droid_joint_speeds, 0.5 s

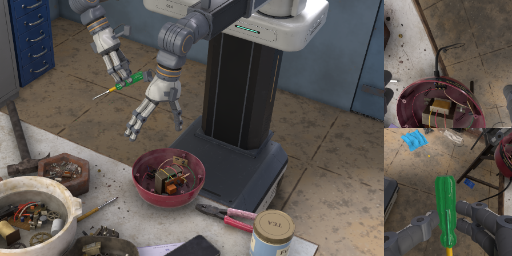R joints 6 87 65 39 -86 -30, 555 -65 904, 9 63 -77, 91 26 32, 16, tips 0 -17 145, 12 16 146, -12 16 146. L joints -3 91 176 3 -78 -22, 700 119 891, 22 -7 -97, -88 41 -23, 126, tips 0 76 145, 12 -74 147, -12 -74 146. Torso joints 611. Camera 1684 701 1753, -72 -35 -60, -48 88 6

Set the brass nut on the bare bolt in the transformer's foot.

[0.17, -0.13, -0.031, 0.43, -0.04, 1.39, 0.99, 0.000, 0.000, 0.000, 0.000, 0.000, 0.000, 0.000, 0.000, 0.000, -0.22, -0.14, 0.110, -0.11, 0.02, 0.60, 0.00, 0.000, 0.000, 0.000, 0.000, 0.000, 0.000, 0.000, 0.000, 0.000, 0.000]
